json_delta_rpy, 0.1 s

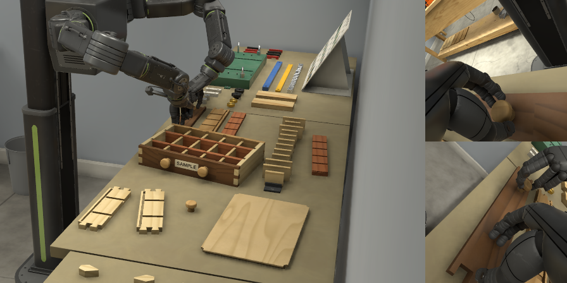R 381 -104 26, 0 -6 -100, 0 100 -6, 39, tips 13 14 104, 20 66 106, 5 64 106, -8 34 56, -18 33 50. L 385 65 39, 1 1 -100, 78 62 1, 26, tips 14 -20 104, 20 -59 106, 5 -59 105, -8 -36 47, -19 -35 43. Base. Camera 884 -1865 720, -20 91 -38, 97 23 4

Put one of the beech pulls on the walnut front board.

{"right": {"grip": 0.50}, "left": {"position": {"x": 0.0, "y": 0.8, "z": 0.1}, "rotation": {"roll": 0.1, "pitch": 0.0, "yaw": 10.8}, "grip": 0.35, "thumb": {"thumb_x": -0.7, "thumb_y": 0.9, "thumb_z": 0.0}, "ring": {"ring_x": 0.0, "ring_y": 0.5, "ring_z": 1.5}, "little": {"little_x": -0.1, "little_y": 0.5, "little_z": 1.0}}}
